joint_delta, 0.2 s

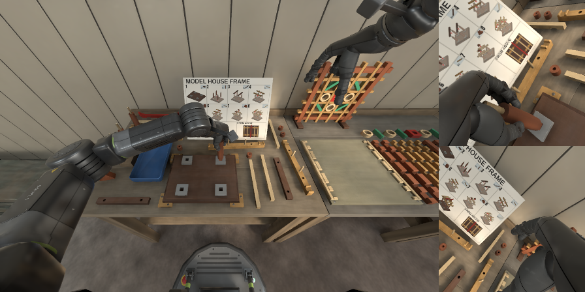R joints 115 61 -76 106 87 -89 36, 471 -272 1162, 0 0 -100, 98 17 0, 96, tips 15 -12 123, 23 106 124, 6 106 125, -10 40 66, -21 39 60. L joints 74 25 -72 107 48 -77 47, 489 -5 915, 0 -2 -100, -87 49 -1, 18, tips 15 -31 124, 24 -63 125, 6 -65 125, -10 -43 56, -22 -42 51. Torso joints 262. Base. Head 0 45. Camera 106 -2 1349, 66 0 -75, 0 -100 0

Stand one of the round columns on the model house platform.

Rt500500500i499500500m499500500r500500500l500500500 L490501495499489508500486t501488497i499506498m500505498r500500500l501501500 B500500500 E500499
